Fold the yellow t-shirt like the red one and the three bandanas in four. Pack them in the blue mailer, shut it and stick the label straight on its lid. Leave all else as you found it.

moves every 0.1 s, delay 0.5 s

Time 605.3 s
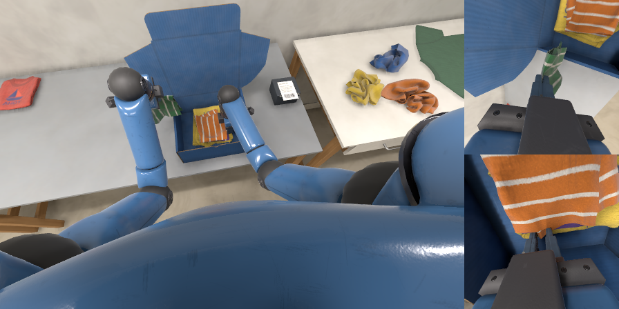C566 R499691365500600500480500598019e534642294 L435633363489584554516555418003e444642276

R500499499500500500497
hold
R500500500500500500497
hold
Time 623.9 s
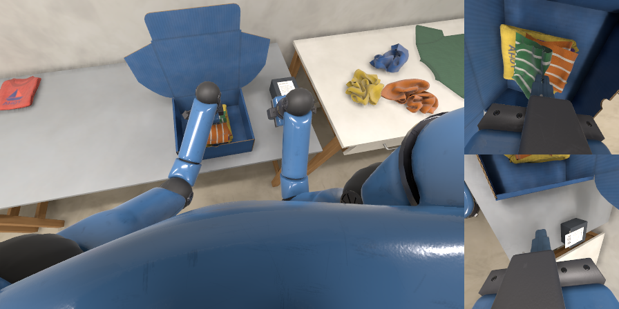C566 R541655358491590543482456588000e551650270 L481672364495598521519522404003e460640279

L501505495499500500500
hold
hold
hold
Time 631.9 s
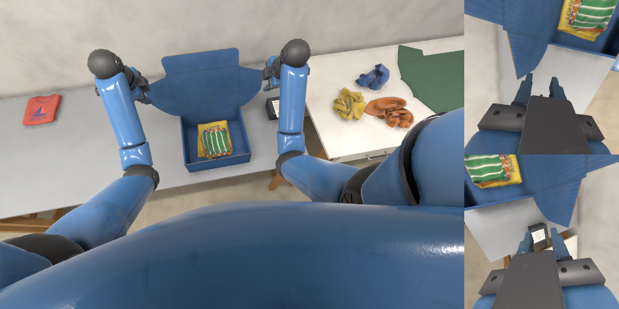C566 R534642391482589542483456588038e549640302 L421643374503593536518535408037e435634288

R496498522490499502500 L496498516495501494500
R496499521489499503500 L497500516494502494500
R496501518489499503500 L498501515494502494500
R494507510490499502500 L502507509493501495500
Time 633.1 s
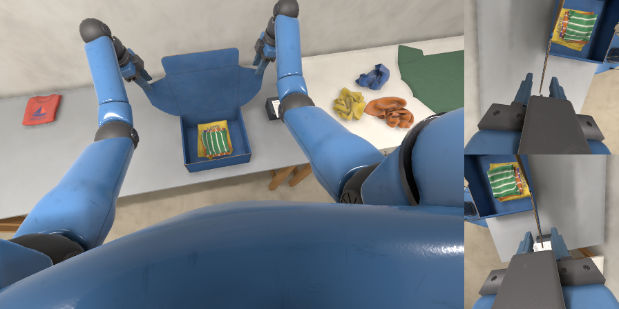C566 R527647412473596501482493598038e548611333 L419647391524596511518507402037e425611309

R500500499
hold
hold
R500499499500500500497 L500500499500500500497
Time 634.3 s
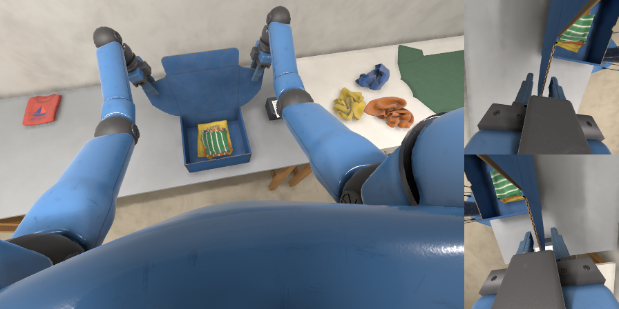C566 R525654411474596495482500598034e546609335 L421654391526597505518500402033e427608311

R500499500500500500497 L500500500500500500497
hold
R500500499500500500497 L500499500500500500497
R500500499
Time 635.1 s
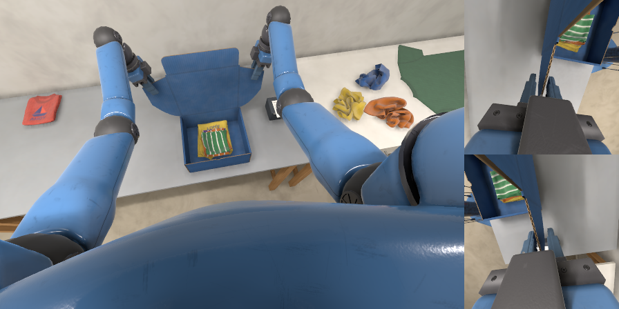C566 R524654411474596495482500598022e546609335 L421654391526597505518500402021e427608312

R500500500500500500497 L500500500500500500497
hold
R500499500500500500497 L500499499500500500497
hold
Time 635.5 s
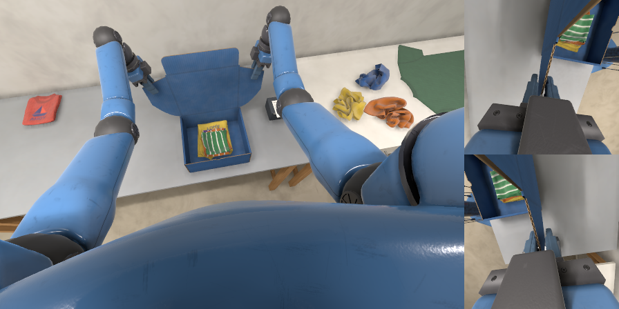C566 R524654411474596495482500598019e546609335 L421654391526597505518500402018e427608312

R500500499500500500497 L500500499500500500497
hold
hold
R500500500 L500500500
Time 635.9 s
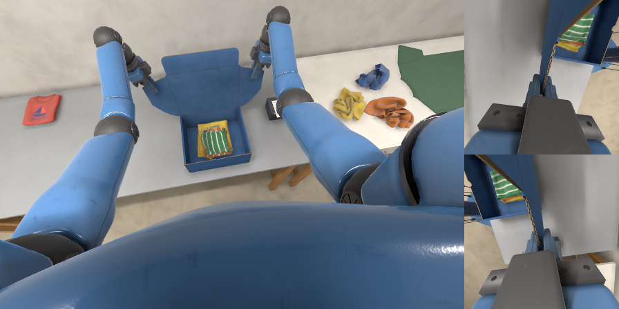C566 R524654411474596495482500598010e546609335 L421654391526597505518500402008e426608312

hold
R500500500500500500496
hold
hold
R500500500500500500508
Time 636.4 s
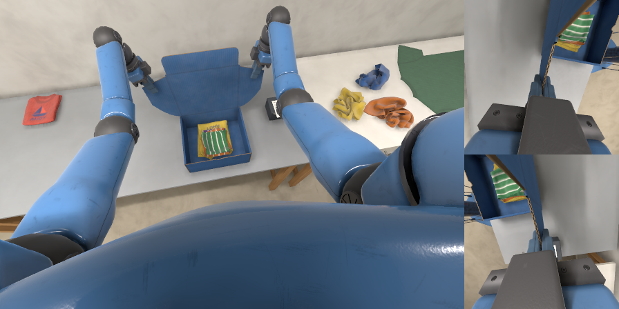C566 R524654411474596495481500598007e546609335 L421654391526597505518500402007e426608312

hold
hold
hold
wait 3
R500500499500502500500 L500500499500498500500
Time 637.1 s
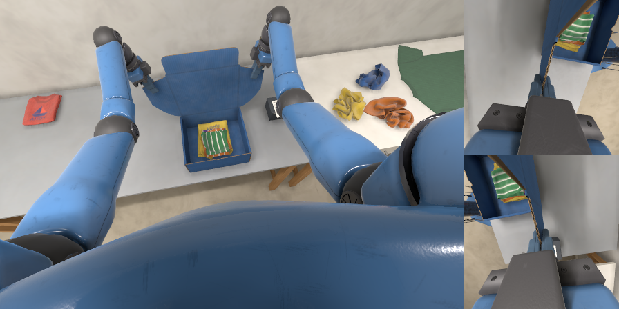C566 R524654411474596495481500598007e546609335 L421654391526597505518500402007e426608312

R501500499500504500500 L501500498500497500500
R501500497500506500500 L501500497500495500500
R501500496500508500500 L501500496500493500500
R501500495500509500500 L502500495500491500500
R500500494500511500500 L502500494500489500500
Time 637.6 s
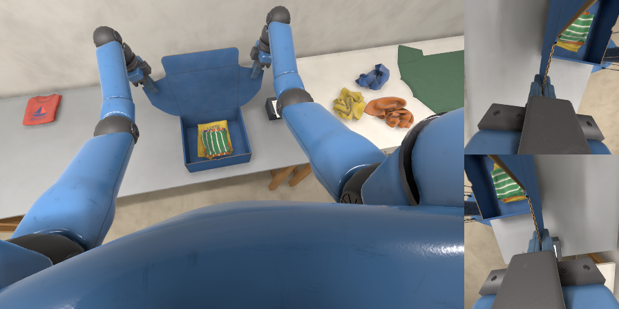C566 R524654411474596495481500598007e546609335 L421654391526597505519500402007e426608312

R500500493500513500500 L502500493500487500500
R500500492500513500500 L503500493500486500500
R499500492499514500500 L504500493500486500500
R499500492499514500500 L504500493500486500500
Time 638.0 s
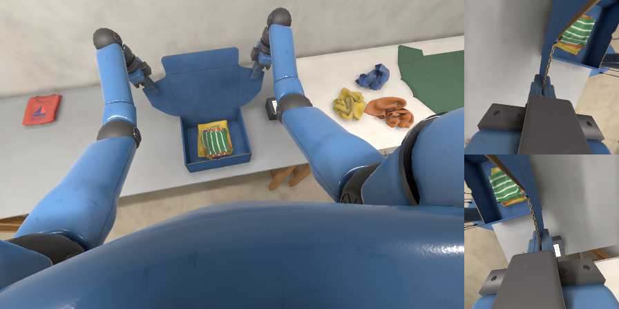C566 R525654410474596497491500600007e546612333 L422654390525597507527500404007e427610310

R498500492500514500500 L504500494500486500500
R498500493500514499500 L505500494500486500500
R497500493500515500500 L505500494500486500500
R497500493500515500500 L506500494500486500500
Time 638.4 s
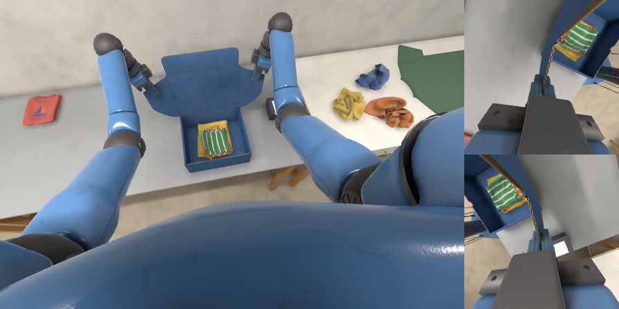C566 R525654407474596502507500600007e546618329 L423654387523597511543500410007e428617306

R497500493499514500500 L506500495500486500500
R496500493499513500500 L506500495500486500500
R496500494500513500500 L506500496500487500500
R497500495500512500500 L506500497500488499500
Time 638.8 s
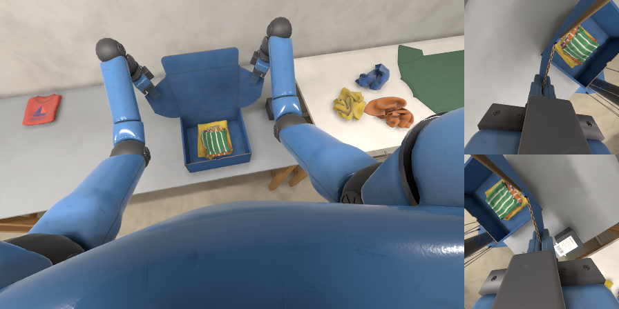C566 R524654404475596508530500595007e546623324 L424654384520597517563500422007e430622301

R497500495500510500500 L505500497500490499500
R497500496500509500500 L504500498500492500500
R497500497500507500500 L503500499500494500500
R498500498499504500500 L502500499500496500500
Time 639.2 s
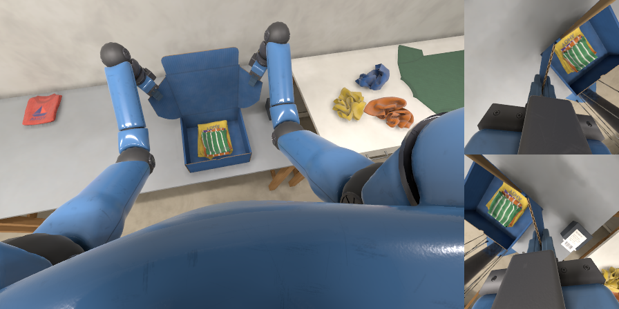C566 R523654401477597513549500587007e545627320 L427654382516597520578500437007e433626298

R499500499499502500500
R500500500500501500500 L501500500500499500500
hold
hold
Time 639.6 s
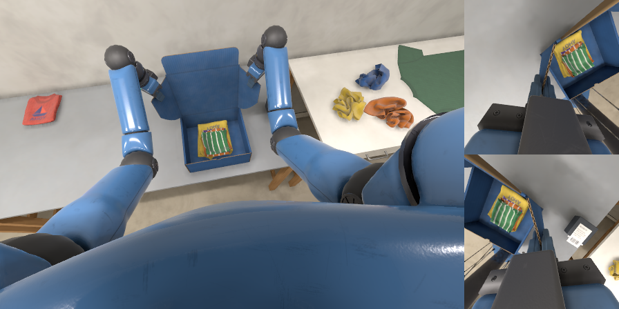C566 R522654399479596516561500579007e544629317 L429654381513597522586500448007e435628296

R499500499500502500500 L501500499500498500500
R498500498500505500500 L502500499500495500500
R497500497500508500500 L504500498500492500500
R496500496500511500500 L506500498500489500500
R495500495500513500500 L507500497500487500500
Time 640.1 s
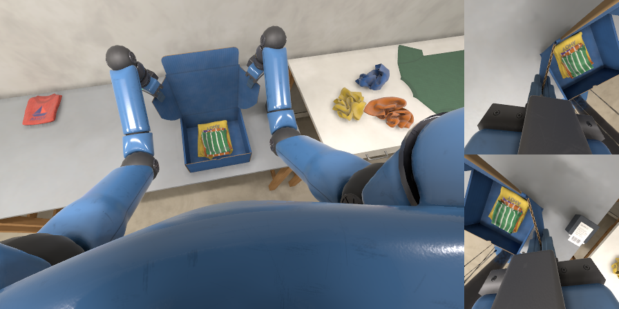C566 R521654398480597516563500577007e544630316 L429654381513597523587500451007e435629295

R493500495500515500500 L508500497500485500500
R493500495500516500500 L509500498500484500500
R493500495500516500500 L509500498500484500500
R492500496500516500500 L509500499500484500500
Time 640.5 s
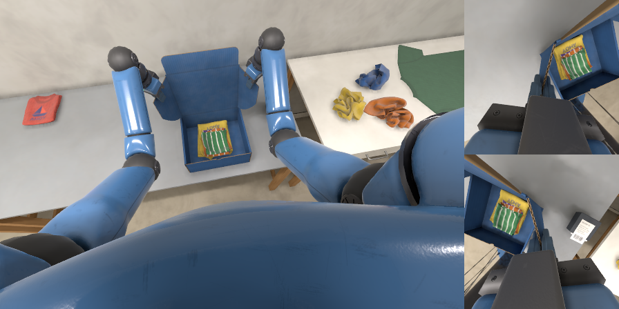C566 R521654398481597518568500573007e543630315 L430654380511597523590500457007e436630294

R492500496499516500500 L509500499500484500500
R492500497499516500500 L509500500500484500500
R492500497500516500500 L509500500500484500500
R492500497501516500500 L509501500501484500500
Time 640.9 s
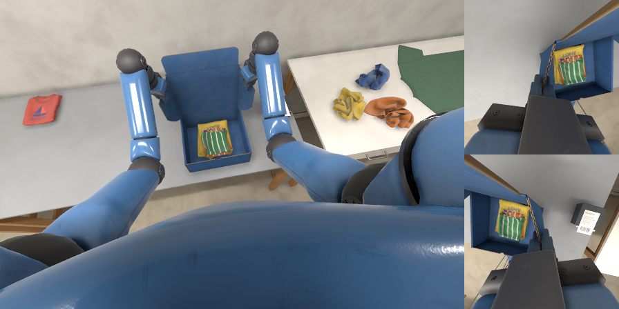C566 R518654395486597522584500554007e541632312 L434654379505597526598500480007e439632293

R492500496501516501500 L508501499501485500500
R493501495502514501500 L508501498502486500500
R495502494503512501500 L507502496503488500500
R497503492504510501500 L506503493505491500500
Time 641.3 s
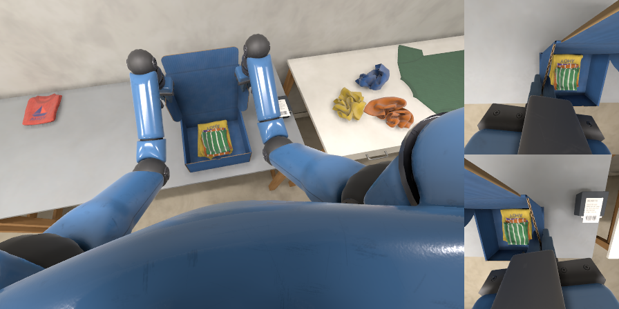C566 R514654394492597524595500532007e538633311 L437654379498597526600500505007e442632292

R498504489506507502500 L505504490506494500500
R501505487507504502500 L504506488508496501500
R502506485508502502500 L504507486509498501500
R503507485509501502500 L503508486509499501500
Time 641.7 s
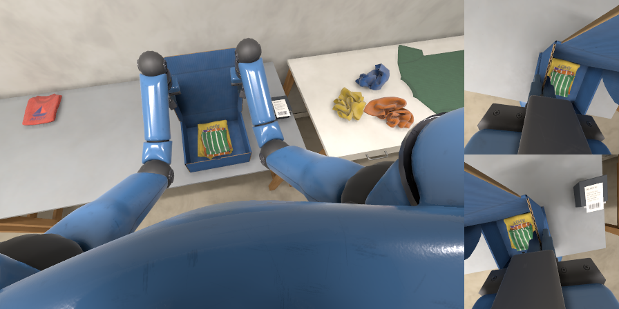C566 R511655392497596528599500511007e536634308 L441654378492596527596500527007e446633291

R503507486509501502500 L502508486508499501500
R502508487508501502500 L502509487508500502500
R502509487508501502500 L502510487509500502500
R503510487509500502500 L502511487508500501500
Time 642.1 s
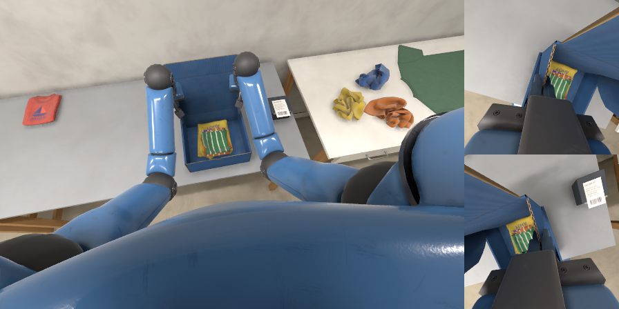C566 R510656388497593536600502502007e536639300 L443656374489593535594498535007e448638283

R503510487509500502500 L502511487508500501500
R502511487508501502500 L502512487508499501500
R502511488508501502500 L502512488508499501500
R502512489508500502500 L502512489508500501500
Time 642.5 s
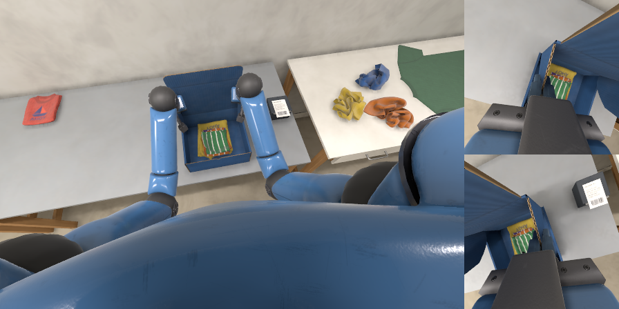C566 R512660381495586550600505502007e540646287 L444660368486586549594496534007e448645270

R502512489508500502500 L502513489508500501500
R502512490508501502500 L501513490507500501500
R501511491507501502500 L501512491506500501500
R501510492506500501500 L501511493506499500500
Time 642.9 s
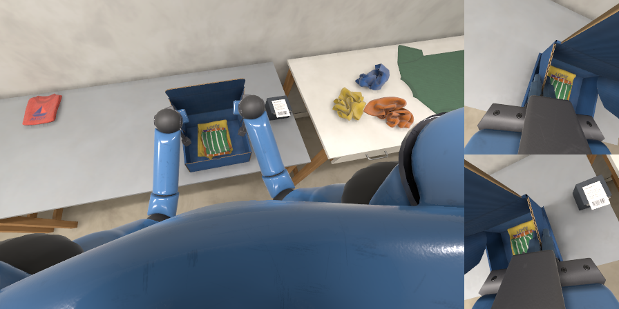C566 R513664375493578562600507503007e545650273 L445664362484578561594493534007e448649255

R501509494505500501500 L501510494505499500500
R501507496503500501500 L500508496503500500500
R500505497502500501500 L500505497501500499500
L500503499500500499500
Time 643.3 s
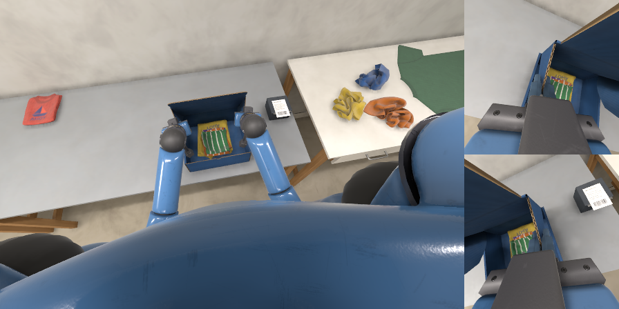C566 R514669370491569572600509504007e551651261 L446669357482569570594492532007e447651242

hold
hold
R500502500500501500500 L500503500500499499500
R501504499502501501500 L500504498501499500500
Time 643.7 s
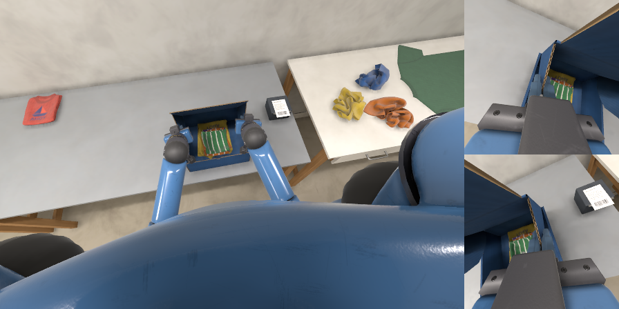C566 R514672368490564576599510505007e554651253 L447672355481563575594490532007e446651234

R501506497503500501500 L500507496503500500500
R501508495505500501500 L501509495505500500500
R501509495506501502500 L501510495505499500500
R501510494506501502500 L501510494506499500500
R501510494506500501500 L500511494506500501500
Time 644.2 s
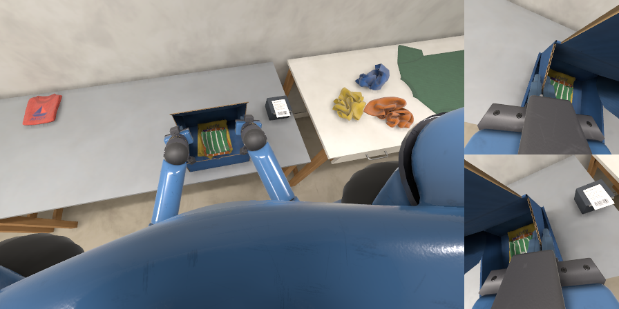C566 R514673367490563577599510504007e555651252 L447672354481562576594490532007e445651232

R502511494506499501500 L500511494506501501500
R502511495506499501500 L500511494506501501500
R502511495506500501500 L500511495505500501500
R502510495506500500500 L500511495505500501500
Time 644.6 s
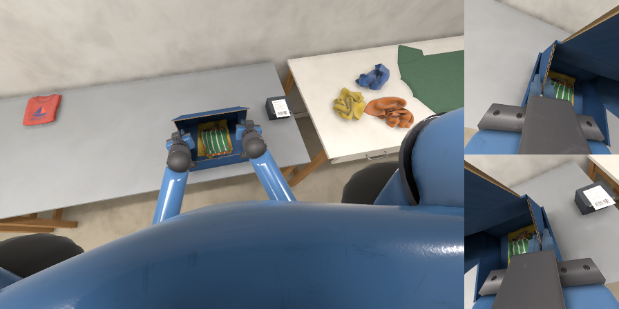C566 R515676365489556582599511505007e558650247 L447676352480556580594489531007e444650227

R502510496505499500500 L500511495505501502500
R502508497505499500500 L499509496504502502500
R501507497504499500500 L499508497503501501500
R501507497504499500500 L499508497502501501500
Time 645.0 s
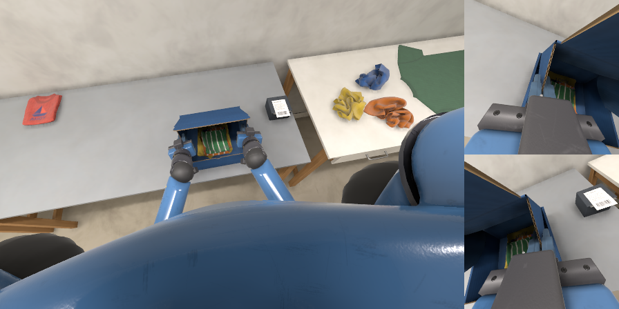C566 R515680363488549586599512507007e561649242 L447680350480548585595489529007e443650221

R501507498503499500500 L500508497502501501500
R501506498502499500500 L500507498502500501500
R500504498502500500500 L501505498501500500500
R500503499 L501503499
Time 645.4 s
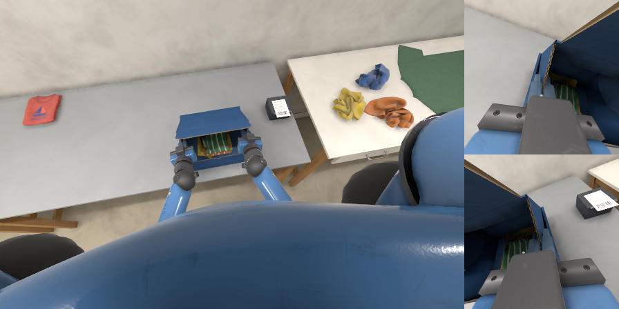C566 R516685361487539591599510510007e563648239 L447684348480538590596490526007e442649218

R500502499501500500500 L500502499500500499500
L500502500
hold
hold
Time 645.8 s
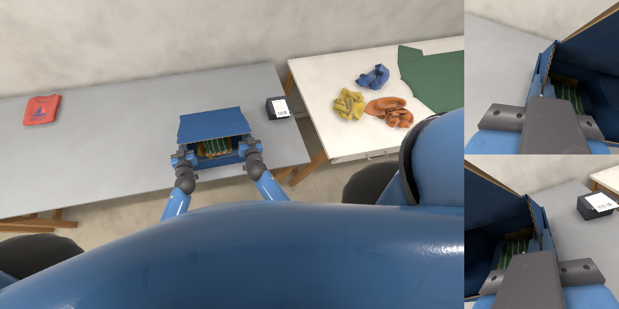C566 R516688360485534593599509513007e563648238 L447687347480533592597492524007e442649217

R500500500500500501526
hold
hold
hold
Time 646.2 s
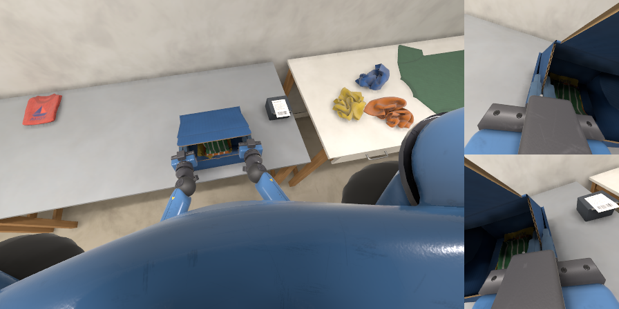C566 R516688360485533593599508513007e564648238 L447688346480532593597492524007e442649217

hold
hold
hold
hold
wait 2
